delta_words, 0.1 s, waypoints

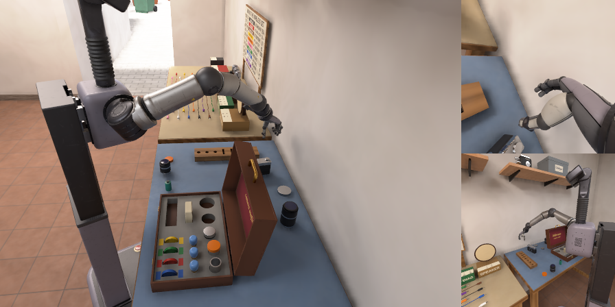R 206 647 1132, 0 100 -2, 87 1 49, 57, tips 12 5 105, 20 75 106, 6 74 105, -9 34 55. Base. Camera 803, 2 56 83, 100 -4 0

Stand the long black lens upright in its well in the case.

R right 16 up 42 near 63 tipnear 5 cw 17 tipright 1 open 13t500494500i500505500m500505500r500500499 B501500500
